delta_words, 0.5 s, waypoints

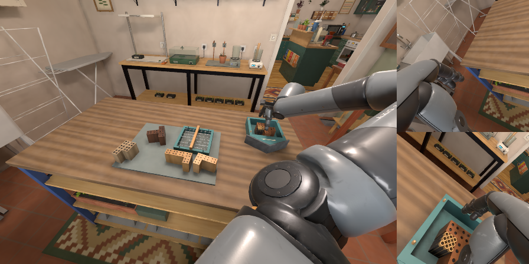R 346 420 596, -1 100 0, 18 0 98, 96, tips 17 -12 122, 29 106 124, 6 107 125, -13 41 64. L -520 233 99, -1 100 0, 67 0 -74, 96, tips 17 13 122, 29 -106 123, 6 -107 125, -18 -107 121. Base. Head -42 40. Camera 540, 1 64 77, 100 -1 0

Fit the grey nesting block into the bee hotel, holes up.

R left 186 up 6 near 8 tipnear 1 cw 3 tipright 2t500499500i500501500m500500500r500500503 L away 1 E500500
